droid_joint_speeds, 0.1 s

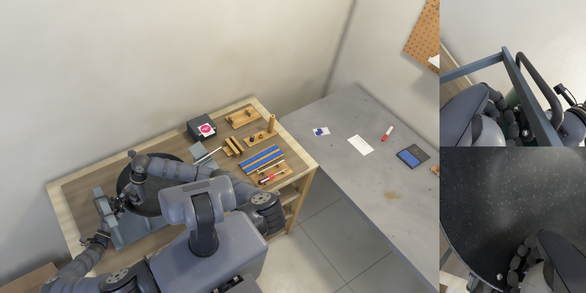R joints 53 6 -58 76 64 -88 152, 530 109 166, 0 85 -52, -15 -52 -84, 0, tips 17 36 105, 20 54 107, 7 44 68, -10 40 61, -22 40 55. L joints 44 39 -95 68 53 61 112, 534 110 165, 0 -93 37, -100 1 1, 0, tips 18 -37 107, 19 -55 108, 7 -44 68, -10 -41 60, -22 -41 55. Torso joints 774. Base. Camera -295 183 1478, 52 -34 -78, -52 -85 2

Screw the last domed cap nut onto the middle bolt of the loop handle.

[0.14, -0.42, 0.45, -1.16, 0.69, -0.56, 0.60, 1.00, 0.000, 0.000, 0.000, 0.000, 0.000, 0.000, 0.000, 0.000, 0.000, 0.000, 0.000, 0.000, 0.000, 0.000, 0.000, 0.00, 0.00, 0.00, -0.01, 0.00, 0.01, 0.01, 1.00, 0.000, 0.000, 0.000, 0.000, 0.000, 0.000, 0.000, 0.000, 0.000, 0.000, 0.000, 0.000, 0.000, 0.000, 0.000, 0.001, 0.000, 0.000, 0.00]
